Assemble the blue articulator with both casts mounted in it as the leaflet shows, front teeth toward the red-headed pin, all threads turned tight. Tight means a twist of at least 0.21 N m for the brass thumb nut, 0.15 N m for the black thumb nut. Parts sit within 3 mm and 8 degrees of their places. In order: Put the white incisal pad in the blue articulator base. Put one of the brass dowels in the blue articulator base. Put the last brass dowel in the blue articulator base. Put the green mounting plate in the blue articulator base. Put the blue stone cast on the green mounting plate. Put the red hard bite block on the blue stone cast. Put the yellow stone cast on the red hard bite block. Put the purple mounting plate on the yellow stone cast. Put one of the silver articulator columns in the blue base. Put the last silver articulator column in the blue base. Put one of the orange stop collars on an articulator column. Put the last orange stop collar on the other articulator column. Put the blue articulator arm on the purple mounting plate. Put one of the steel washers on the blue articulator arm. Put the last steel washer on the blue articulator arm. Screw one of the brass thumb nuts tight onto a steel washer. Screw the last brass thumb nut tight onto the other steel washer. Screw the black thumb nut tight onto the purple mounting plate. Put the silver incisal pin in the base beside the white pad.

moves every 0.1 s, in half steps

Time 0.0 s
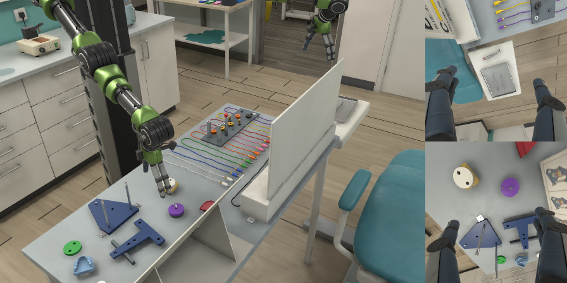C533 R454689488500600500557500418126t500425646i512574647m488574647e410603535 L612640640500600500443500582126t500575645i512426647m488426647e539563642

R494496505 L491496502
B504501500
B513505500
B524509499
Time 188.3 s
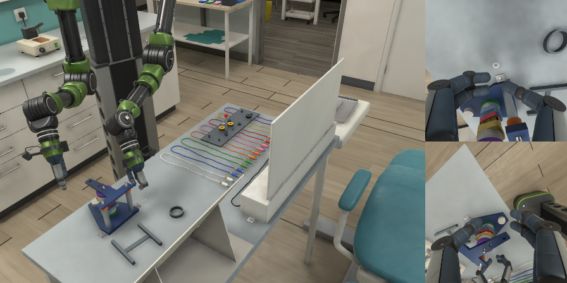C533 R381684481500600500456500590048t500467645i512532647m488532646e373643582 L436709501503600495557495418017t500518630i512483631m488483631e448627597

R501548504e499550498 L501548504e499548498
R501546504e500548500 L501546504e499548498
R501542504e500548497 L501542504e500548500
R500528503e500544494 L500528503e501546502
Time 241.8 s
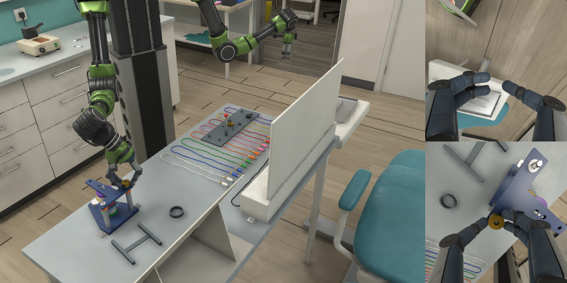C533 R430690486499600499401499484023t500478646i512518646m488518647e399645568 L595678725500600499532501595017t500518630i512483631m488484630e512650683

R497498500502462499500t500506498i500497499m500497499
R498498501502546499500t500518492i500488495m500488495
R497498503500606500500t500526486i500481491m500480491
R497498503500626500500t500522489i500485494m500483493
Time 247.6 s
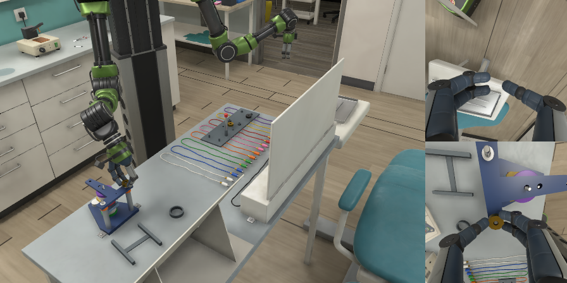C533 R430689486500600502424499566017t500480644i512513645m488516646e398650579 L595678725500600500532500595017t500518630i512483631m488484630e512651683

R500498503497604500500t500512496i500492497m500490496
R501496502497560500500t500499500i500500501m500500501
R501498502497498500500t500498500i500502500m500502500
R500498500498438501500t500497500i500503500m500503500
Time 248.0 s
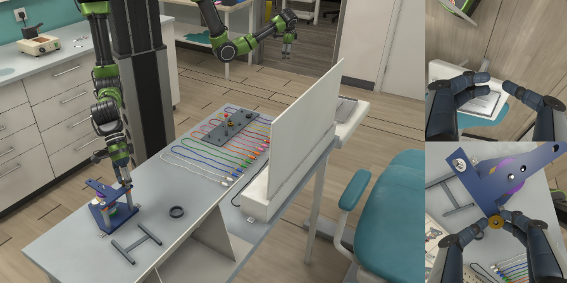C533 R430689486500600501445500584021t500478644i512515646m488517647e399651583 L595678725500600499532501595017t500518630i512483631m488484630e512651683

R498500501500396500500t500498500
R497498500500378500500
R499498498500372497500
R499498498500372497500t500502500
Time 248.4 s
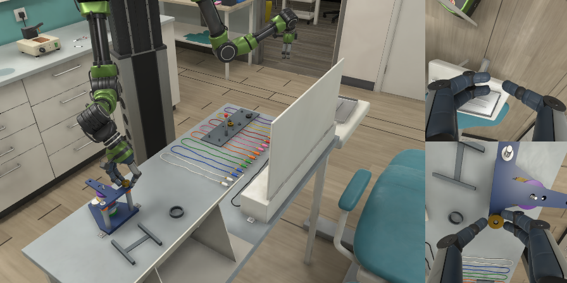C533 R430689486499600500406499534024t500477644i512517646m488519646e398649576 L595678725500600499532501595017t500518630i512483631m488484630e512650683

R497498500500372497500t500502501i500499501m500497500
R497498500502372499500t500502501i500501500
R498498501502420499500t500503501i500501500
R498498501502504499500t500499500i500499500m500501500
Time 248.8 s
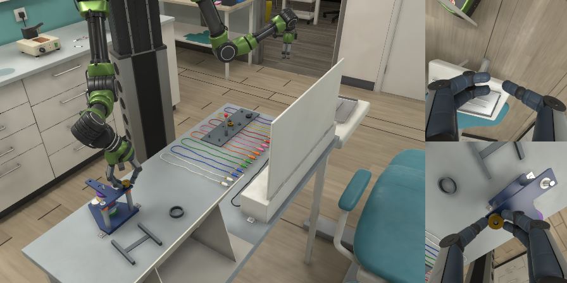C533 R430689486500600499408500462022t500479645i512518646m488518647e399643565 L595678725500600500532500595017t500518630i512483631m488484630e512650683

R497498503502580499500t500511496i500490497m500491497
R497498503500618500500t500522490i500482493m500482493
R497498503500628500500t500530484i500477489m500476489
R498498501500630500500t500530484i500478490m500477489
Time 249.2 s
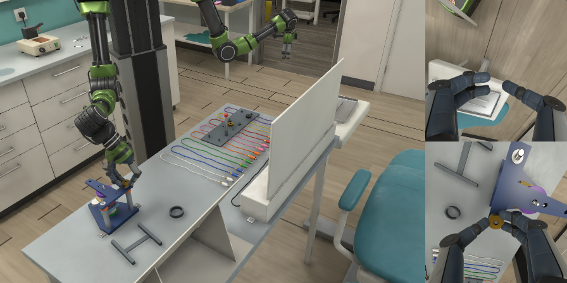C533 R430689486499600501405499530016t500481644i512513645m488515645e398648574 L595678726500600499532501595017t500518630i512483631m488484630e512651683

R498498501499630498500t500529485
R497496503497630500500t500528486m500478490
R498496501497604500500t500515494i500489496m500488496
R498496501497560500500t500501500i500501500m500500501
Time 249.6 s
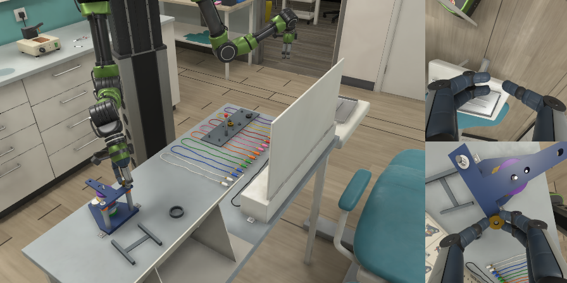C533 R430689486500600501449499586016t500481644i512514645m488515646e399651582 L595678725500600500532500595017t500518630i512483631m488484630e512651683

R498496501497498500500t500498500i500501500m500501500
R498498501498438501500t500497500i500502500m500502500
R498498501500396500500i500502499m500502499
R497498500500378500500
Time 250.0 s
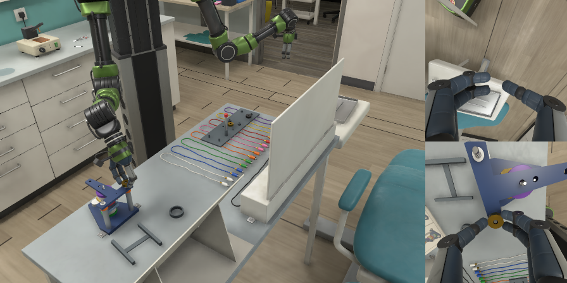C533 R430689487499600501420499560023t500477644i512517645m488517646e398650581 L595678726500600499532501595017t500518630i512483631m488484630e512650683

R499498498500372497500
R497498500500372497500
R497498500500372497500t500502501i500503501m500498501
R497498500502372499500i500504502m500498501
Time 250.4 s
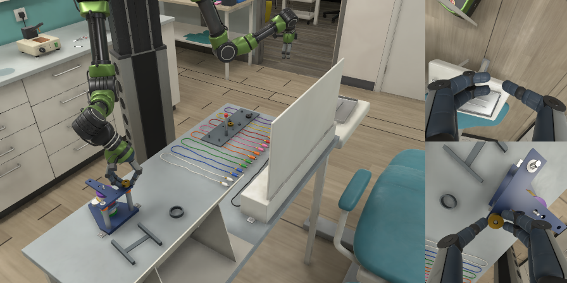C533 R430689486500600499401499484023t500477645i512518645m488517646e398646570 L595678725500600499532501595017t500518630i512483631m488484630e512650683

R498498501502420499500t500498501i500503502m500502501
R498498501502506499500t500511496i500492498m500493497
R498500501500580500500t500522490i500481493m500483493
R497498503500618500500
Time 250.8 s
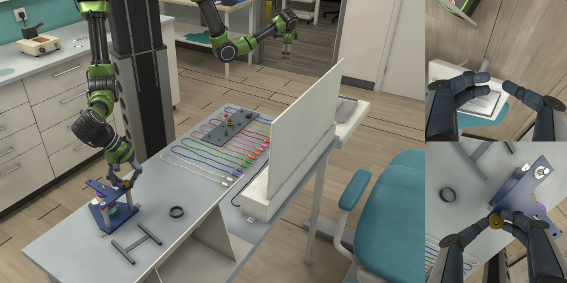C533 R430689486499600500400499490017t500481644i512515645m488515645e399645568 L595678725500600500532500595017t500518630i512483631m488484630e512651683

R496496501500628500500t500520492i500486495
R496496501499630498500t500523490i500484494m500482493
R498496501497630500500t500526487i500482492m500480491
R498496501497630500500t500529486i500480491m500478490
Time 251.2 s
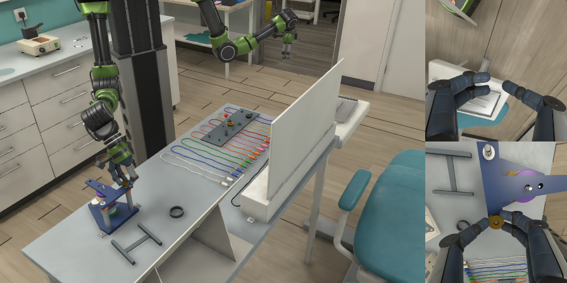C533 R430689486499600501424499565016t500481643i512514645m488514645e398650579 L595678725500600500532500595017t500518630i512483631m488484630e512651683

R498496501497606500500t500515494i500490496m500488495
R498496501497562500500t500499500i500501500m500501500
R498496501497500500500t500498500i500502500m500502500
R498496501499438498500t500497500i500503500m500503500
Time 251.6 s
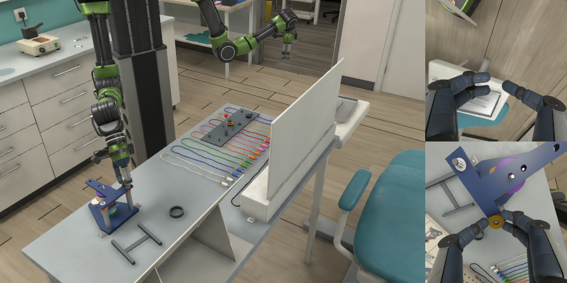C533 R430689486500600500445499584021t500479644i512517645m488516646e399651583 L595678725500600499532501595017t500518630i512483631m488484630e512651683

R497498500500396500500i500501500
R497498500500378500500m500501500
R499500498499372498500
R497498500500372497500
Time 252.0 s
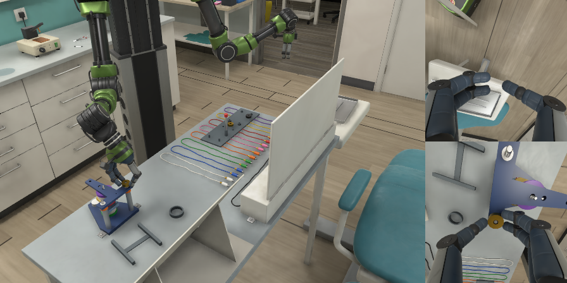C533 R430689486499600500403499524024t500477644i512518645m488518646e398649576 L595678725500600499532501595017t500518630i512483631m488484630e512650683

R497498500500372497500t500502500i500498500m500498500
R497498500502372499500t500515495i500488496m500488496
R500498500502396499500t500527488i500479491m500478491
R498498501502438499500t500530485i500478490m500477489
